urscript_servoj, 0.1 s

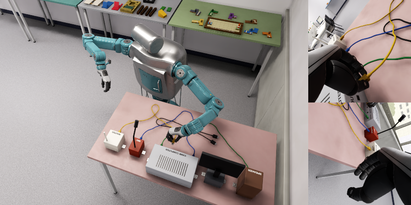R joints 111 72 -80 140 85 -60 -4, 446 -191 133, 32 -11 -94, 34 94 0, 30, tips 15 24 124, 21 69 126, 5 69 125. L joints 48 70 -11 93 105 -91 -64, 494 417 86, 11 3 -99, -25 97 0, 9, tips 14 -35 124, 22 -59 125, 4 -60 125. Torso joints 163. Base. Camera 1117 725 1286, -51 -37 -77, -58 82 -1
servoj([1.9343, 1.2541, -1.4006, 2.4371, 1.4849, -1.0509, -0.0756]) # right
rq_move(175) # right
set_thumb([0.015, 0.024, 0.124]) # right
set_index([0.021, 0.069, 0.126]) # right
set_middle([0.005, 0.069, 0.125]) # right
servoj([0.8369, 1.2189, -0.1974, 1.6199, 1.8259, -1.5877, -1.1106]) # left
rq_move(232) # left
set_thumb([0.014, -0.035, 0.124]) # left
set_index([0.022, -0.059, 0.125]) # left
set_middle([0.004, -0.060, 0.125]) # left
set_torso([0.163])
set_base([0.000, 0.000, 0.0000])

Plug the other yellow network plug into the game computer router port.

rq_move(177) # right
set_thumb([0.016, 0.024, 0.124]) # right
set_index([0.021, 0.070, 0.125]) # right
set_middle([0.004, 0.069, 0.125]) # right
servoj([0.8320, 1.1786, -0.2179, 1.5633, 1.7933, -1.5674, -1.1557]) # left
rq_move(255) # left
set_thumb([0.015, -0.058, 0.115]) # left
set_index([0.021, -0.046, 0.120]) # left
set_middle([0.004, -0.050, 0.121]) # left
set_base([0.000, 0.000, 0.0001])
